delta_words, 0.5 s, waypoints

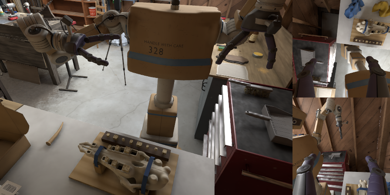R -109 223 534, 99 7 -11, -13 20 -97, 126, tips 0 -74 146, 0 74 147. L 309 230 478, 0 100 0, -99 0 15, 126, tips 0 75 146, 0 -74 147. Base. Camera 806, 2 62 79, 100 -3 0

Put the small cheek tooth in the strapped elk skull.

R right 12 down 35 near 12 tipnear 13 tipleft 8 close 26t500516500i500482500 L right 0 tipaway 0 B500500500
